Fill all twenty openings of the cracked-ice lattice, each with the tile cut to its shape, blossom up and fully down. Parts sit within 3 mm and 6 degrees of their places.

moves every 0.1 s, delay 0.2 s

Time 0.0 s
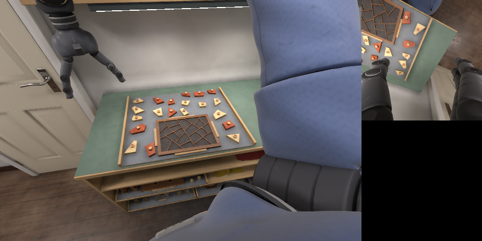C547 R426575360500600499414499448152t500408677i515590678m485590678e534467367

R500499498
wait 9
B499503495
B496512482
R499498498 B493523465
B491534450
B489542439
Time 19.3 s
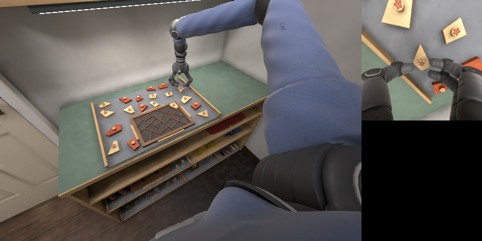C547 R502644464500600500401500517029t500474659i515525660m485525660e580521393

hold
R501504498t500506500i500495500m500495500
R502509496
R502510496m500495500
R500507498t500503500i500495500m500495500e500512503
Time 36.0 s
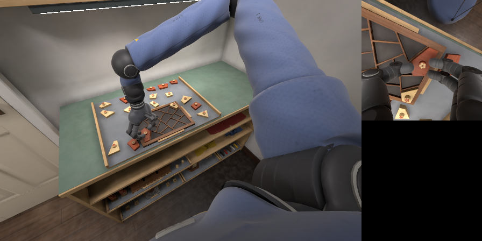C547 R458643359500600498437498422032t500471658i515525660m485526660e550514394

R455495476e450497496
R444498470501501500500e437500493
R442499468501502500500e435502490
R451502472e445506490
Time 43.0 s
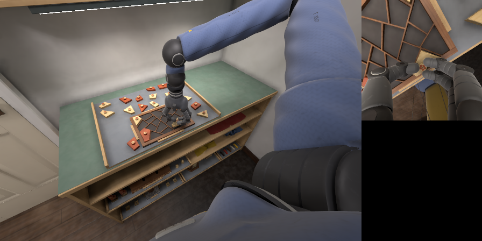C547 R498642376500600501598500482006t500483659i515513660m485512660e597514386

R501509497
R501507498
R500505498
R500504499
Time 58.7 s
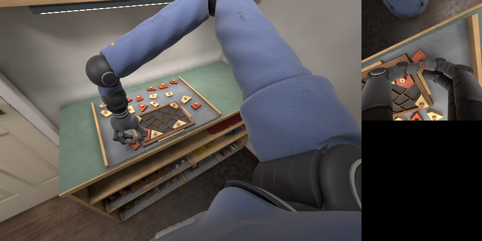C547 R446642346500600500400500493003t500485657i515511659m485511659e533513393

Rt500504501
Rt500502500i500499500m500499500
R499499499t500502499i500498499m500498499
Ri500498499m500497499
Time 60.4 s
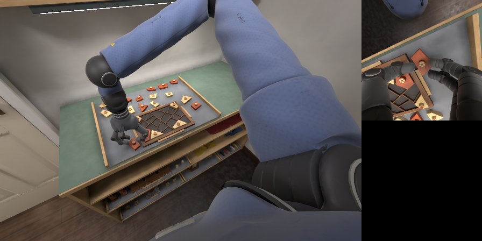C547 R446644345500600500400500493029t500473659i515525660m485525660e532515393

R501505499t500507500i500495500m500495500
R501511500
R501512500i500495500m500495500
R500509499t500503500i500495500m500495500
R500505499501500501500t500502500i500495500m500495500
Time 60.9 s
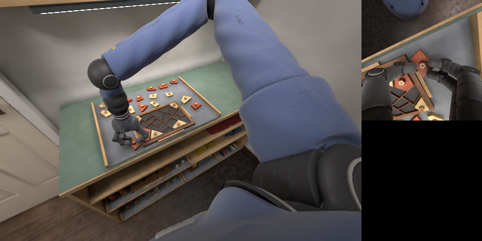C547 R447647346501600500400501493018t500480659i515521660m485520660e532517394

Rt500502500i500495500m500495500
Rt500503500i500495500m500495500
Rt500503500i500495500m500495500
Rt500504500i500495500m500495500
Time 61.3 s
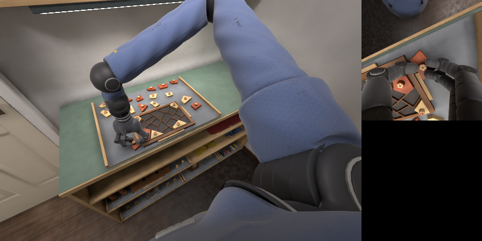C547 R447648346500600500400500493011t500482659i515515660m485515660e532518395

Rt500499500i500501500m500495500
Rt500500499i500499499m500500499
Rt500502499i500498499m500499499
R500500499t500502499m500500499
Rt500503499
R500499499
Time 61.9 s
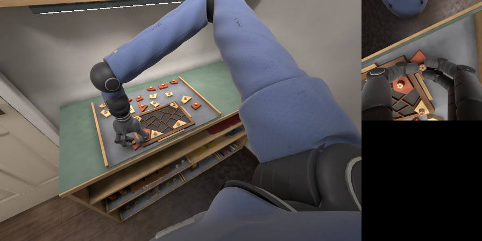C547 R447648346500600500400500493008t500483658i515514660m485512660e532518395

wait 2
R500498499
R500497499
R500495498
R500491498
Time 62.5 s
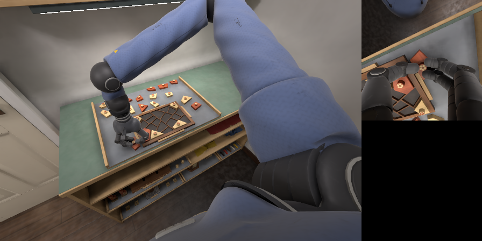C547 R447648346500600500400500493007t500483658i515514660m485512660e532518395

R499487498i500497498m500498499e504491498
R499485499e504489497
R500485498
R500488499
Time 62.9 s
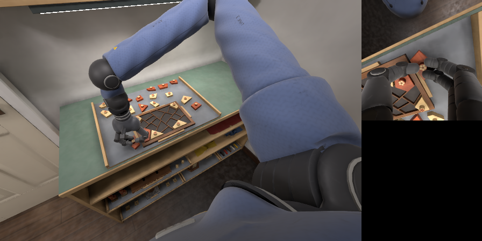C547 R447645346499600500400499493007t500483658i515514660m485512660e533515393

R500491499
hold
hold
hold
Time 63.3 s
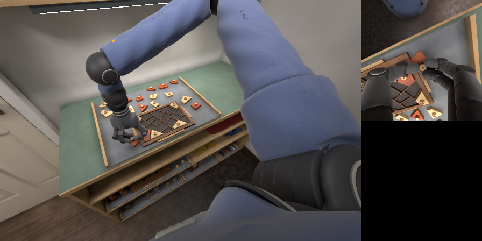C547 R447640346500600500400500493007t500483658i515514660m485512660e534512393

R500495504500495499500
R501492511500489499500
R502493523500480500500
R504497532500471500500e521494500
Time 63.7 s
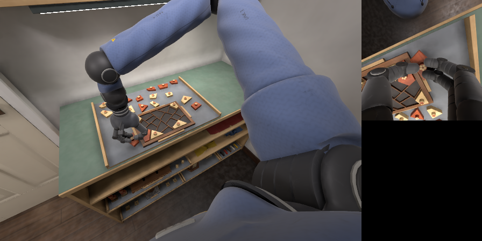C547 R447639347500600500401500489007t500483658i515514660m485512660e536511393

R506499540500465500500e518487496
R505498541500463499500e517488497
R505498542500462499500e517494499
R505498542500462500500e516498500
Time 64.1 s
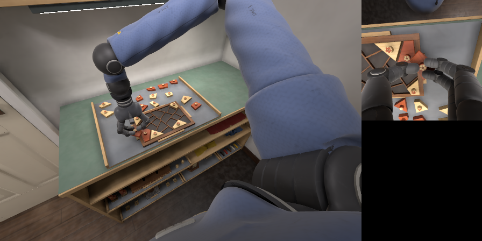C547 R449639361500600500414500449007t500483658i515514660m485511660e543507392

R506498543501462500500e514496499
R506498543501461500500e510495498
R505499541500462500500e507495498
R504501535500468500500e504499500
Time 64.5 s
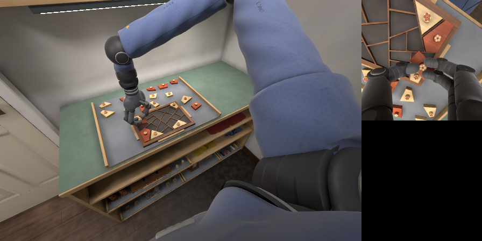C547 R451639380500600499454499411007t500483658i515514660m485511660e549505391

R503504526501476500500e504509504
R502506515501485500500e502513505
R501507507501492500500
R500503502
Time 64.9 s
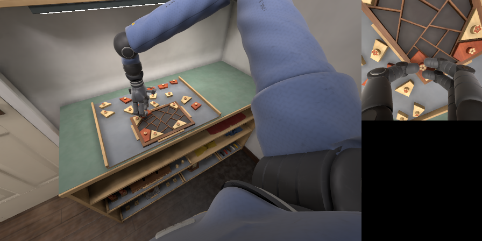C547 R453640393501600499494499400007t500483658i515514660m485511660e550507392

R500500499501499500500
hold
hold
hold
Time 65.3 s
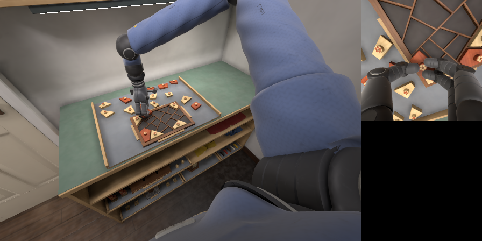C547 R453642394501600499499499400007t500483658i515514660m485511660e550507392

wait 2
R500503498500501500500
R500507498
R500509498500501500500
R499507499
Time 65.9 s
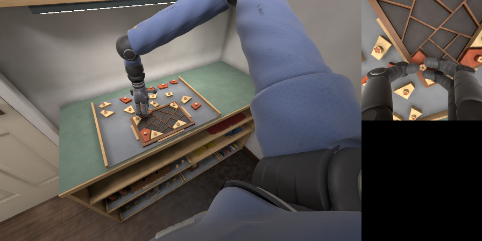C547 R453644394501600499498499400007t500483658i515514660m485511660e550508393

R500506499
R500504498
R500502498
hold
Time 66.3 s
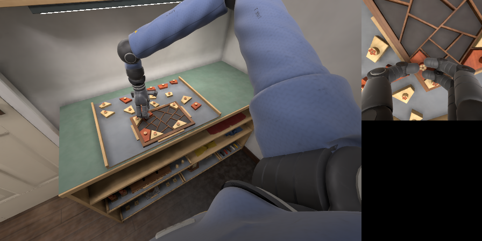C547 R453647394501600499498499400007t500483658i515514660m485511660e550511393

hold
Rt500501500i500499500m500499500
R500498499t500501500i500499500m500499500
Rt500498500i500502500m500502500
Rt500497500i500503500m500503500
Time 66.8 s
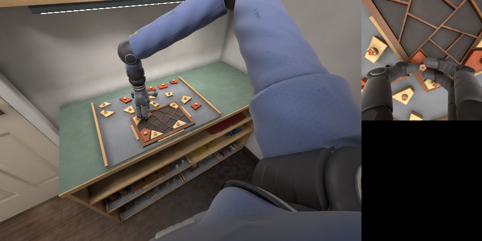C547 R453647394501600499498499400007t500483658i515514660m485511660e550511393

Rt500496500i500505500m500505500
R499497499t500492500i500508500m500511500
R499492499i500508500m500511500
R498487499
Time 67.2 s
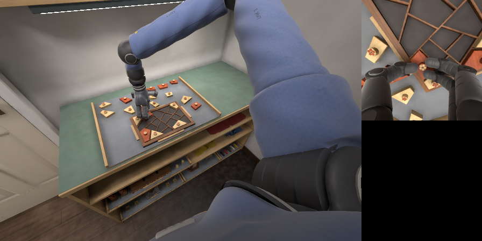C547 R453647394501600499498499400016t500479659i515518660m485516660e550510393

R493486500i500504500
R485487503
R471491509e472498498
R458495513500499500500e459500497
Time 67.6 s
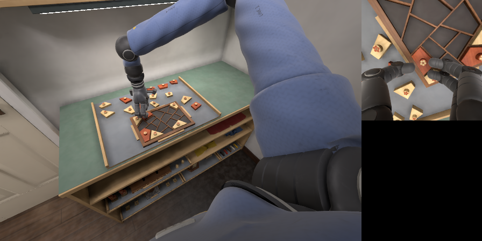C547 R450642395500600499498499400028t500474658i515525660m485524660e548508392

R446497517
R439497520501498500500
R436497521
R436498521e437511489
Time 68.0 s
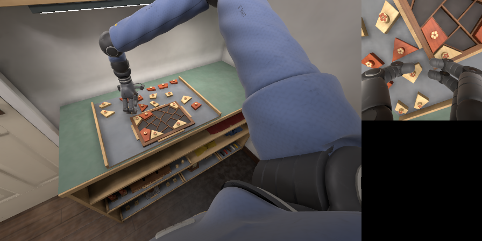C547 R429641402501600498500498400029t500474658i515525660m485525660e528509390

R436498521502499501500e437512486
R436498521502498501500e436515483
R438499520502498501500e436519480
R441500519e437522477
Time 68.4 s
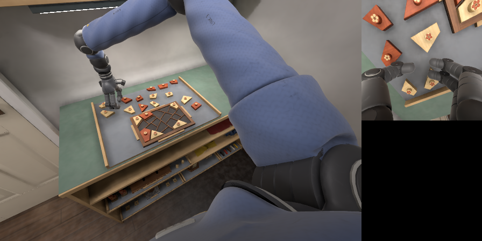C547 R403641411501600499502499400029t500474658i515525660m485525660e501513384

R452503515502499501500e446523479
R465505512
R480504507
R491502503
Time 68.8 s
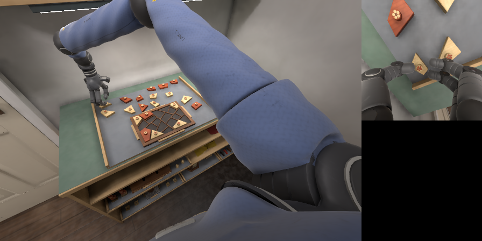C547 R383643418501600499503499400029t500474658i515525660m485525660e480521376

R497499501
hold
R499499499
hold
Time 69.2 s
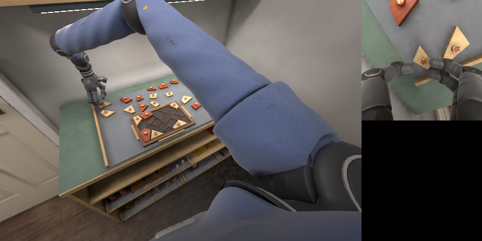C547 R380643419500600500503500400029t500474658i515525660m485525660e477522374

hold
hold
hold
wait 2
R501499499
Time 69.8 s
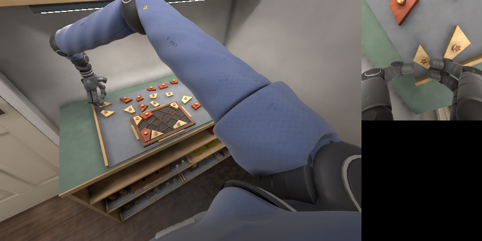C547 R380643420500600500503500400029t500474658i515525660m485525660e477522374

hold
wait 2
R503501498t500507500i500495500m500495500
R505504497
R506506497
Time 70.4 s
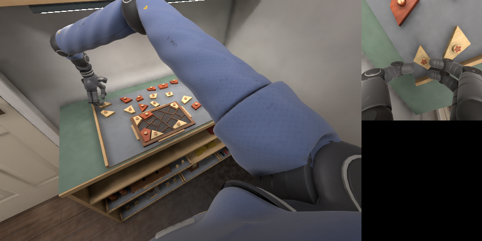C547 R380644420500600500503500400029t500474658i515525660m485525660e478523375

R504508497t500503500i500495500m500495500
R501508498t500502500i500495500m500495500
R500507498t500502500
R499503499t500503500i500495500m500495500
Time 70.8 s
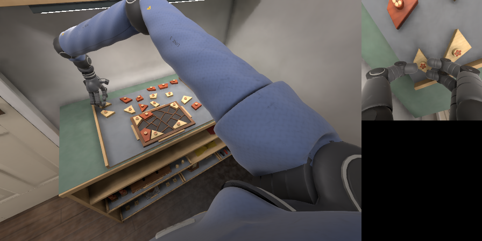C547 R382647419500600500503500400016t500480659i515519660m485519660e479524376

R500501499t500503500i500495500m500495500
Rt500504500
Rt500499500i500495500m500501500
R500498499i500495501
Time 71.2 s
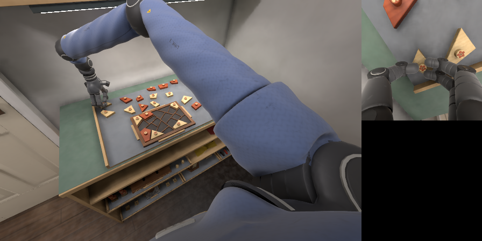C547 R382649419500600500503500400008t500483659i515513660m485514660e479525376

Rt500500499i500501500m500499499
Rt500503499i500500499m500497499
hold
R500498498
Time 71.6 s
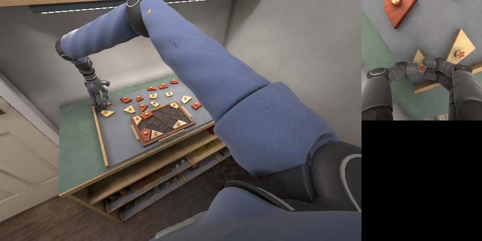C547 R382649419500600500503500400008t500482659i515511660m485515660e479525376

R500497498
R500496498
R500494499
R500490499
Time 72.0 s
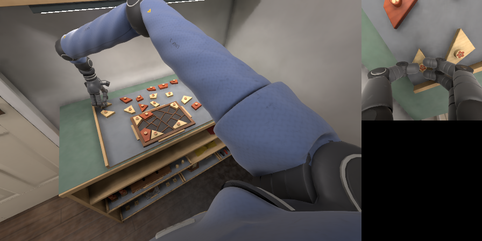C547 R382648419500600500503500400006t500484658i515511660m485514660e479525376

R500487498
R500485498
R500486498
R500488499
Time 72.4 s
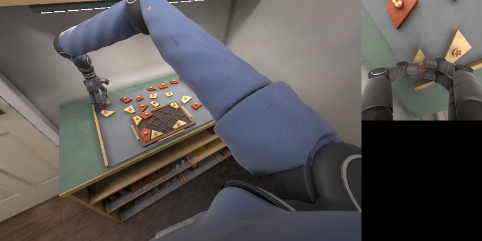C547 R382644419500600500503500400005t500484658i515511660m485513660e480522376

R500491499
hold
R499497498
hold
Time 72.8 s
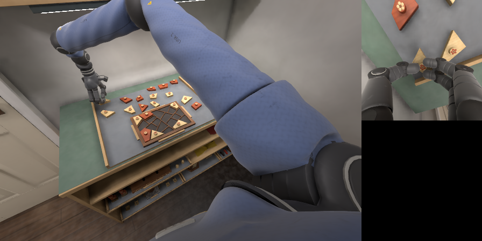C547 R382640419500600500503500400005t500484658i515511660m485513660e480520376

hold
R506497498500498500500
R515496497500495500500
R528497495500490500500
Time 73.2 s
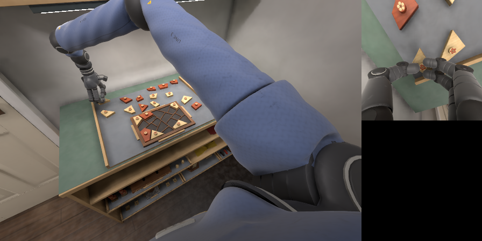C547 R382640419500600500503500400005t500484658i515511660m485513660e481520376

R540499493500486500500e536484514
R551499491500483500500e545479515
R557498490500480500500m500498499
R561498490499479500500t500502499i500499499
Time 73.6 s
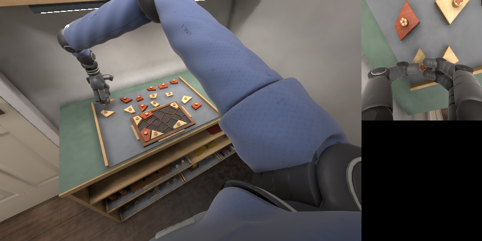C547 R395640417500600501519501402005t500484658i515511660m485513660e497511381

R561498490499479499500
R560497490499479499500
R560494490499479499500e550481504
R560494490499479499500m500497499
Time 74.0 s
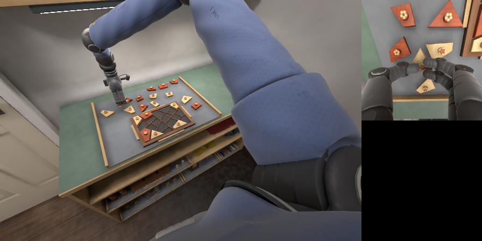C547 R420640413499600501548501412005t500485658i515511659m485513660e520503386

R560495490500479499500i500499500
R560497490500479499500
R560498490499479499500e550488498
R560499490499479499500e550490496
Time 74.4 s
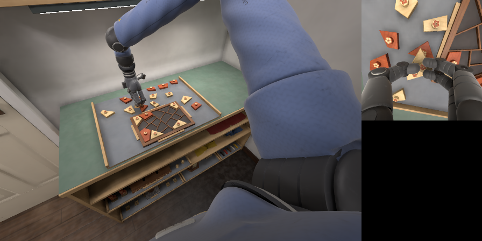C547 R445638410499600501572502431005t500485658i515511659m485513660e542495386

R559498490500479499500e550493495
R560498490500479499500e552493493
R560498490500480499500e552494491
R558499490500480499500e550496490
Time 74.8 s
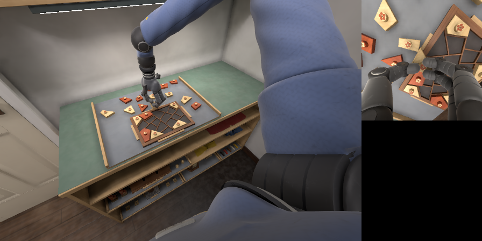C547 R470638406498600501590502456005t500485658i515511659m485513660e564491384

R554500490500481499500e551503491
R544502492500484499500e547515496
R533505493499489499500e540524501
R519507496499494499500e525523504
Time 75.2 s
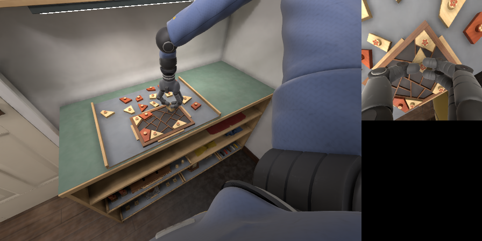C547 R493638403498600501598502483005t500485658i515511659m485513660e586492380

R509507498500497499500e514519505
R502504498m500498499e508516505
R501500498e506515505
Re506513504
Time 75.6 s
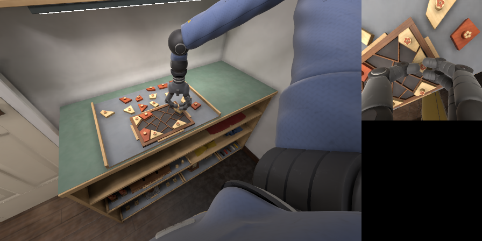C547 R500641402498600500600502491005t500485658i515511659m485513660e594499381

Re505513504
hold
hold
hold
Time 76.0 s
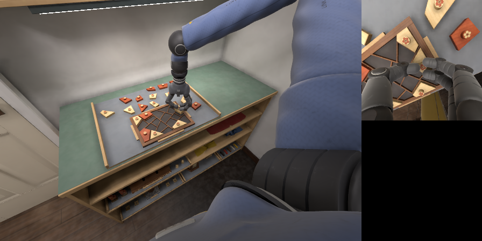C547 R500641402498600501600502491005t500485658i515511659m485513660e596503382

R499498499500499500500
hold
R500500498499499500500
R499503496496499500500e504515505
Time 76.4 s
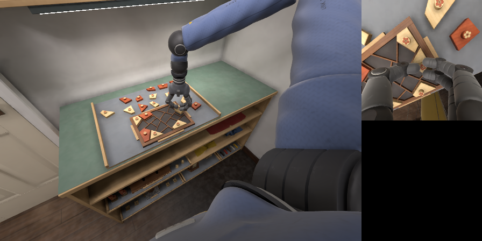C547 R500641402499600500600501492005t500485658i515511659m485513660e596503382

R499505496495499501500e506518505
R499505498e506518505
R500504499499500500500e504517505
R500505498e504517505
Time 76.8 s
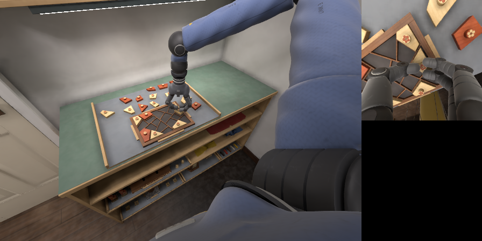C547 R500643401498600495600502493005t500485658i515511659m485513660e597508384

R499506498e504516504
R500504498e503516504
R500504498e504516504
Re504515503
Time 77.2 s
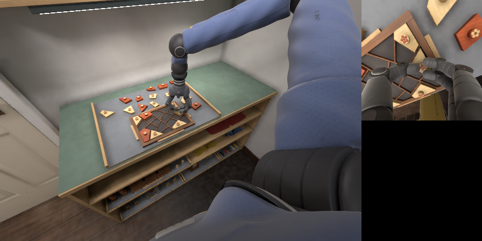C547 R500645401498600495600502493005t500485658i515511659m485513660e599513385

R500504498t500502500i500498500m500497500
hold
hold
R499498498
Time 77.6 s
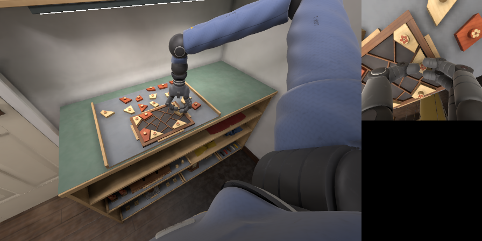C547 R500645401498600495600502493005t500485657i515511659m485513660e600516386

R499493498
R499489498
R500488498t500501500
R500492498i500499499m500498498
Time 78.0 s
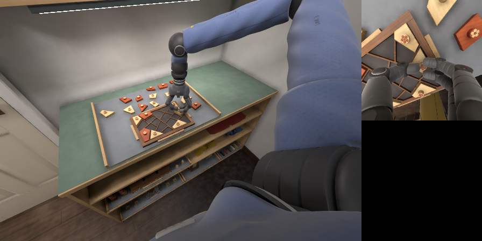C547 R500643401498600495600502493004t500485658i515511660m485513661e600515385

R500496499
hold
hold
hold
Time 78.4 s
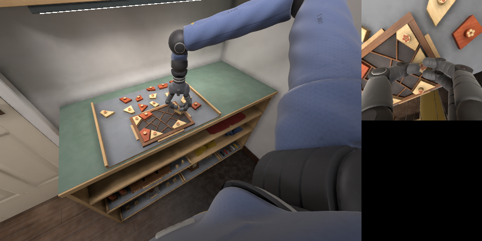C547 R500641401498600495600502493004t500485658i515511660m485513661e601515385

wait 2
R500502498501498499500
R500506498
R500508498501498499500
R500507499
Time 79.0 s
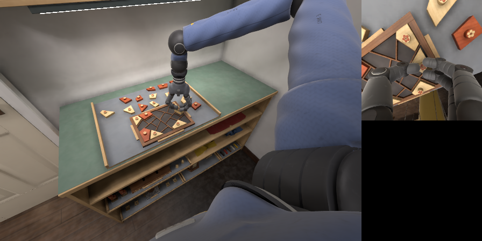C547 R500643401499600496600501495004t500485658i515511660m485513661e600515385

R500505499e501510503
R500504498e504514503
R500504498e504515503
R500504498t500502500e503515503
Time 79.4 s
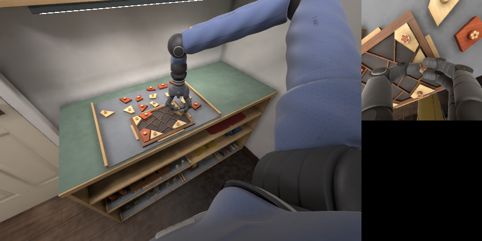C547 R500645401499600496600500496005t500485658i515511659m485513660e600518387

hold
Rm500497500
hold
hold
